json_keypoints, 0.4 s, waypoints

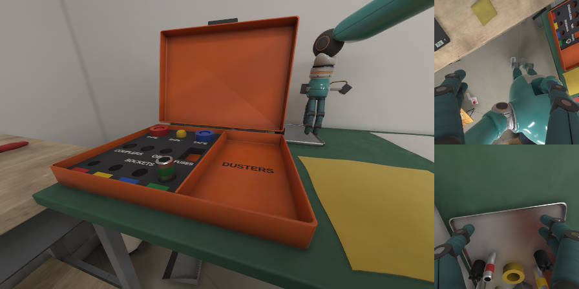R 318 -630 938, 0 -1 -100, -43 90 -1, 108, tips 0 -63 145, 12 62 146, -12 62 146. L 290 234 1352, 0 0 -100, 0 -100 0, 126, tips 0 75 145, 12 -74 147, -12 -74 147. Base. Head -43 23. Camera 176 -63 1071, 67 -63 -39, -68 -73 0
{"right": {"points": [319.0, -628.6, 1058.1, 345.7, -687.8, 938.7, 291.2, -572.3, 937.5], "thumb": [0.0, -62.8, 145.2], "index": [11.5, 62.0, 146.3], "middle": [-11.5, 62.0, 146.5]}, "left": {"points": [290.0, 233.4, 1472.4, 289.8, 160.5, 1352.3, 289.7, 306.6, 1352.5], "thumb": [0.0, 75.1, 145.4], "index": [11.5, -74.1, 146.5], "middle": [-11.5, -74.1, 146.5]}, "base": [0.0, 0.0, 0.000], "head": [-0.750, 0.400]}

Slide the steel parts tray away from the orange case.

{"right": {"points": [318.8, -628.6, 1048.4, 345.7, -688.1, 929.0, 291.0, -572.1, 927.8], "thumb": [0.0, -63.6, 144.9], "index": [11.5, 62.0, 146.0], "middle": [-11.5, 62.4, 146.4]}}
